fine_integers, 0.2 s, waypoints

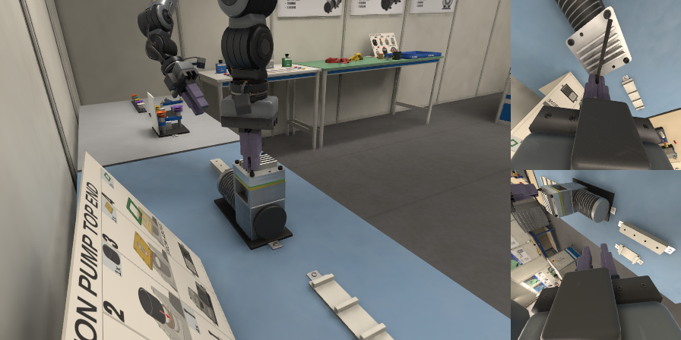R 299 -293 227, 0 71 -70, 0 -70 -71, 20. L 434 18 191, 0 -1 -100, -43 90 0, 4. Base. Camera 854 408 434, -67 -61 -42, -66 75 -3
29915,-29255,22741,-23529,46,2,1964,43367,1773,19104,6854,-30641,75,439,0,0,0

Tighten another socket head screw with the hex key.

29906,-29252,22741,-23530,48,6,1965,43375,1779,19110,-351,-31386,67,0,6,-2,-3
